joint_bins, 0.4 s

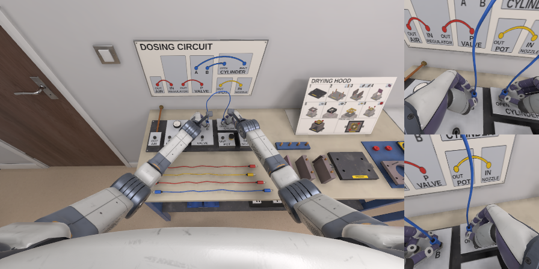R joints 27 11 -27 60 18 -28 58, 696 -116 63, 29 58 -76, 90 -43 2, 0, tips 16 38 124, 16 61 125, 6 45 63, -10 43 56, -22 42 51. L joints 30 -1 -38 57 -8 -34 84, 678 -26 67, 28 -55 -78, -91 -42 -3, 0, tips 15 -37 123, 16 -60 126, 7 -45 63, -11 -43 56, -22 -42 51. Torso joints 894. Base. Head 0 55. Camera 121 1 755, 58 0 -82, 0 -100 0

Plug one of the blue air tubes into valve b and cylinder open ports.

128 128 128 128 128 128 128 0 128 128 128 128 128 128 128 128 128 128 128 128 128 128 128 128 128 128 128 128 128 128 0 128 128 128 128 128 128 128 128 128 128 128 128 128 128 128 128 128 128 128 128 128
